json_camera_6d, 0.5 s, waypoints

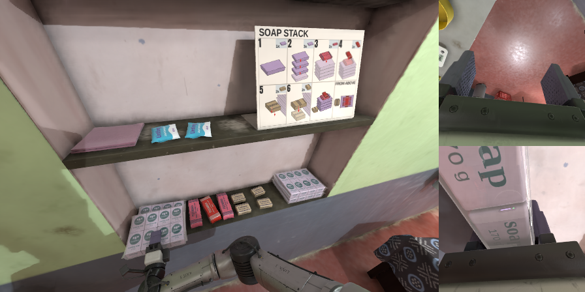R -259 385 613, -25 -53 81, 0 -84 -54, 43. L -506 317 75, 0 84 54, 74 -37 57, 94. Head -42 33. Camera 715, 0 -84 -54
{"right": {"position": [-0.259, 0.385, 0.613], "rotation": [-0.967, 0.139, -0.213, -0.001, -0.839, -0.544], "gripper": 0.043}, "left": {"position": [-0.506, 0.317, 0.075], "rotation": [-0.675, -0.402, 0.619, 0.738, -0.367, 0.566], "gripper": 0.094}, "head": [-0.740, 0.576]}

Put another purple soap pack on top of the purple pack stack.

{"right": {"position": [-0.258, 0.371, 0.605], "rotation": [-0.967, 0.139, -0.212, -0.001, -0.839, -0.543], "gripper": 0.027}, "left": {"position": [-0.506, 0.317, 0.075], "rotation": [-0.675, -0.402, 0.619, 0.738, -0.367, 0.566], "gripper": 0.094}, "head": [-0.740, 0.576]}
